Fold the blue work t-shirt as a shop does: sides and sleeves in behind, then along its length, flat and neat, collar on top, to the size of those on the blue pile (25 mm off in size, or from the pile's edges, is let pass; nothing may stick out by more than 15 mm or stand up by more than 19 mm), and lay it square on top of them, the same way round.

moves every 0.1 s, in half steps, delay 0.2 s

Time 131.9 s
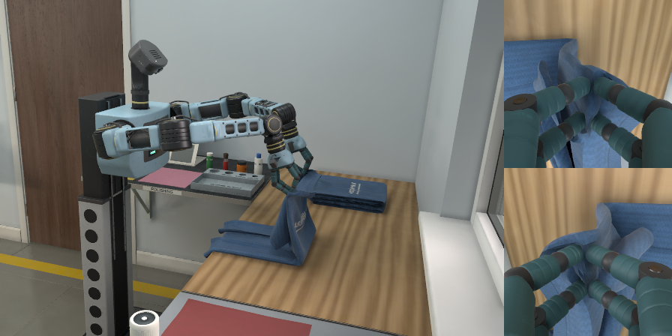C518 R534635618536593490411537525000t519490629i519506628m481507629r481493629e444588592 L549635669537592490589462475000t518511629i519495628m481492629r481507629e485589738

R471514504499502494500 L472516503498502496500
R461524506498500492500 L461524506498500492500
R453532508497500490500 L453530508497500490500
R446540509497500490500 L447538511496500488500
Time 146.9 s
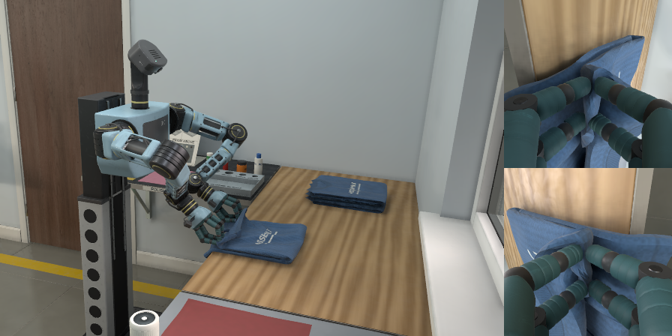C518 R477690632571567480435574519000t519489630i519506628m481507629r481494629e442605585 L491690683583550476548413486000t518511629i519495628m481492629r481507629e481626753

R492500502t500492501i500512502m500511502r500488502 L492500502t500501501i500496501m500499500r500501500e492514506
R492500502t500491501i500513502m500512502r500488502 L492500502501500497500t500506502i500488503m500491502r500509502e494514505
R492498502501500502500t500493501r500491501 Lt500509502i500485503m500488502r500512502
L492500502500500496500t500509501i500487502m500488501r500513501
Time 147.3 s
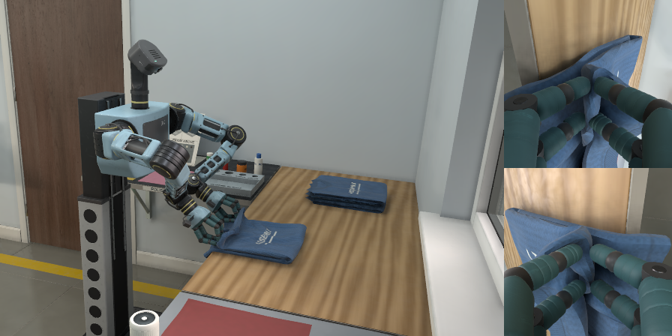C518 R476690633571568480435573519005t519488630i519509629m481510629r481490630e442605585 L490690683584549476547413487000t518511629i519495628m481492629r481508629e480629755

R492498502502500504500t500499500i500502500r500498500 L492500502t500505501i500493501m500493501r500507501e494512510
R488500504502500504500 L488500504500500500500t500501500m500498500e488516513
R485502505501500506500 L485502505e488518515
R480504505501500506500 L479504506500500504500r500499500
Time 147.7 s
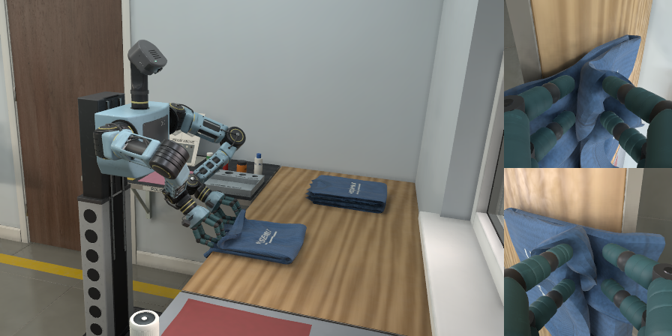C518 R475690633570569480434572519024t519480631i519520631m481520631r481480631e441605584 L489690684585547476545412487024t518520631i519480631m481479631r481521631e479630755

R479504506501500506500 L479504506501500506500
R479504506503500505500 L478504505501500506500
R479504506503500505500 L478504505501500506500
R479504506501500506500 L479504506503500505500
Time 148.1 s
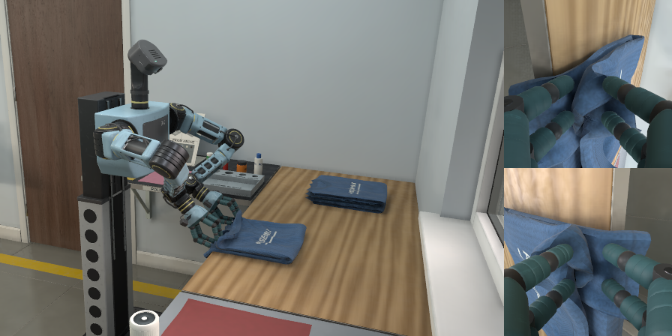C518 R472691634567572481431570519024t519480631i519520631m481521631r481480631e441605584 L486690685584549476547413486024t518520631i519480631m481479631r481521631e478633757

R478504505501500506500 L479504506503500505500
R478504505502500508500 L479504506503500505500
R478504505 L479504506501500506500
R479504506504500507500 L478504505
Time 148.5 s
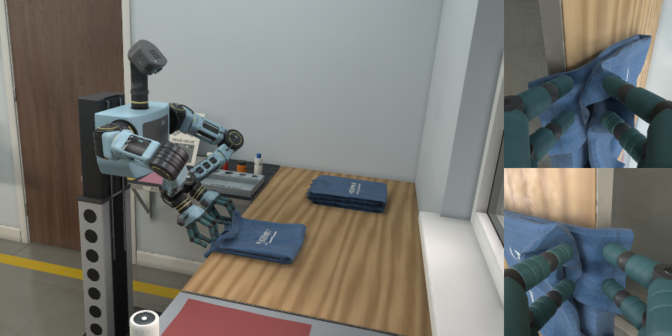C518 R469691635565574481429568520024t519480631i519520631m481521631r481480631e441606584 L483691685582552476550415486024t518520631i519480631m481479631r481520631e477634757

R479504506501500506500e503502505 L479504506500500504500
R479504506502500508500e503498505 L479504506501500506500
R479504506 L480504505
L484504504502500504500
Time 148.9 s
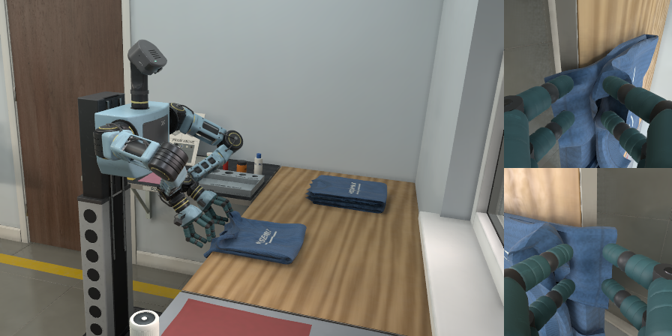C518 R465692636562577482426564521024t519480631i519520631m481521631r481480631e441607584 L480692687580555477553416485024t518520631i519480631m481479631r481520631e477635757

R492500502501500502500
hold
hold
R498500501
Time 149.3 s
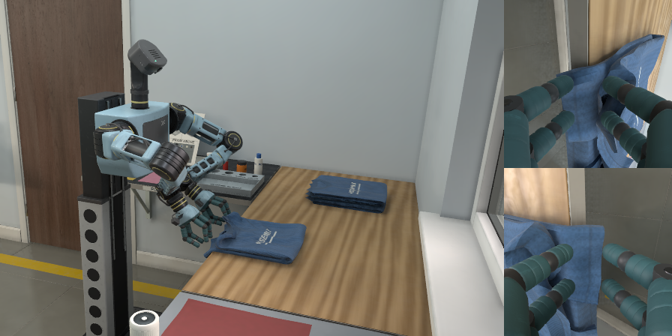C518 R462693636560578483425562521024t519480631i519520631m481521631r481480631e442607584 L477693687579557477555418484024t518520631i519480631m481479631r481520631e476635757

hold
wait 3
R498484501503500510500t500497500i500503500m500503500r500497500
R496468502505500520500t500494500i500505500m500505500r500494500
R496456502506502526500i500505500m500505500r500495500
